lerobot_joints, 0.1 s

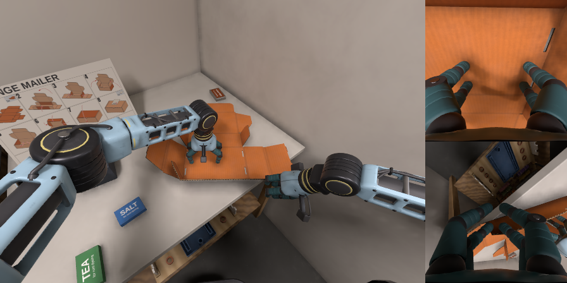R joints 6 83 -31 137 63 -50 -28, 377 -218 49, 34 34 -88, 8 92 38, 9, tips 19 -13 131, 19 12 131, -19 12 131, -19 -13 131. L joints 82 1 -102 57 85 -72 -36, 547 -21 19, 10 -1 -100, 8 100 0, 81, tips 19 49 131, 19 -48 131, -19 -49 131, -19 48 131. Torso joints 650. Base. Head -6 48. Camera 129 -10 569, 67 -6 -74, -10 -100 0
{"right_j1.pos": 5.8, "right_j2.pos": 83.4, "right_j3.pos": -30.8, "right_j4.pos": 137.2, "right_j5.pos": 62.5, "right_j6.pos": -50.3, "right_j7.pos": -28.1, "right_grip.pos": 8, "right_thumb_x.pos": 18.6, "right_thumb_y.pos": -12.5, "right_thumb_z.pos": 130.9, "right_index_x.pos": 18.6, "right_index_y.pos": 12.4, "right_index_z.pos": 131.0, "right_middle_x.pos": -18.6, "right_middle_y.pos": 12.3, "right_middle_z.pos": 131.2, "right_ring_x.pos": -18.6, "right_ring_y.pos": -12.6, "right_ring_z.pos": 131.3, "left_j1.pos": 81.8, "left_j2.pos": 1.0, "left_j3.pos": -101.7, "left_j4.pos": 56.9, "left_j5.pos": 84.8, "left_j6.pos": -72.2, "left_j7.pos": -36.5, "left_grip.pos": 72, "left_thumb_x.pos": 18.5, "left_thumb_y.pos": 48.8, "left_thumb_z.pos": 131.3, "left_index_x.pos": 18.6, "left_index_y.pos": -48.0, "left_index_z.pos": 131.1, "left_middle_x.pos": -18.6, "left_middle_y.pos": -48.7, "left_middle_z.pos": 131.0, "left_ring_x.pos": -18.6, "left_ring_y.pos": 48.4, "left_ring_z.pos": 131.2, "t1.pos": 650.1, "forward.pos": 0.0, "left.pos": 0.0, "turn_left.pos": 0.0, "pan.pos": -5.7, "tilt.pos": 48.1}

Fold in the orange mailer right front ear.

{"right_j1.pos": 10.2, "right_j2.pos": 76.6, "right_j3.pos": -30.5, "right_j4.pos": 128.2, "right_j5.pos": 71.0, "right_j6.pos": -52.9, "right_j7.pos": -41.4, "right_grip.pos": 7, "right_thumb_x.pos": 18.6, "right_thumb_y.pos": -12.6, "right_thumb_z.pos": 130.7, "right_index_x.pos": 18.6, "right_index_y.pos": 12.0, "right_index_z.pos": 130.8, "right_middle_x.pos": -18.6, "right_middle_y.pos": 12.6, "right_middle_z.pos": 130.8, "right_ring_x.pos": -18.6, "right_ring_y.pos": -12.4, "right_ring_z.pos": 130.8, "left_j1.pos": 81.1, "left_j2.pos": 1.0, "left_j3.pos": -102.2, "left_j4.pos": 56.9, "left_j5.pos": 84.2, "left_j6.pos": -71.0, "left_j7.pos": -36.3, "left_grip.pos": 75, "left_thumb_x.pos": 18.7, "left_thumb_y.pos": 48.6, "left_thumb_z.pos": 131.2, "left_index_x.pos": 18.6, "left_index_y.pos": -50.1, "left_index_z.pos": 131.8, "left_middle_x.pos": -18.6, "left_middle_y.pos": -48.3, "left_middle_z.pos": 131.4, "left_ring_x.pos": -18.6, "left_ring_y.pos": 48.3, "left_ring_z.pos": 131.1, "t1.pos": 649.4, "forward.pos": -0.1, "left.pos": 0.0, "turn_left.pos": 0.0, "pan.pos": -5.7, "tilt.pos": 48.0}
